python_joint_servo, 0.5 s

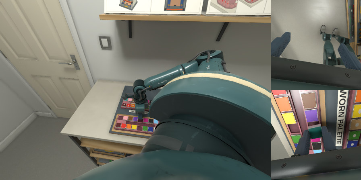R joints 46 86 -77 121 -105 68 2, 286 -372 64, -8 3 -100, 59 -81 -7, 27. L joints -5 120 15 118 121 -83 32, 347 350 357, 0 0 -100, 0 -100 0, 110. Torso joints 494. Base. Head -52 41. Camera 81 -66 590, 47 -59 -66, -78 -62 0
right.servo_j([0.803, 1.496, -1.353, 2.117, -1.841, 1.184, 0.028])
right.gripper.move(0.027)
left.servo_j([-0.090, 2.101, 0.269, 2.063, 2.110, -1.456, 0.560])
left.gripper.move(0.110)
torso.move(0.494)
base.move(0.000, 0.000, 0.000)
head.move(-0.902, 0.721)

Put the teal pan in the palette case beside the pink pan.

right.servo_j([0.969, 1.134, -1.358, 1.866, -1.800, 1.386, 0.173])
right.gripper.move(0.000)
left.servo_j([-0.089, 2.101, 0.269, 2.063, 2.110, -1.456, 0.560])
